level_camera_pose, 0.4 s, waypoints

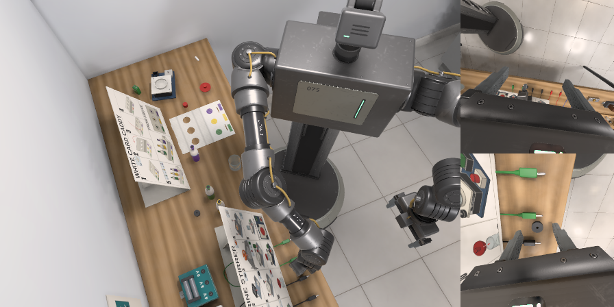R 181 1301 161, 0 100 0, 80 0 60, 60. L 429 1011 230, 0 100 0, 32 0 -95, 110. Base. Camera 1338, -5 91 42, 100 6 0
R545825290500600500580500560060 L607753307500600500532500405110 B500500500

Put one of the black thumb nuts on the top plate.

R545831290500600500580500560040
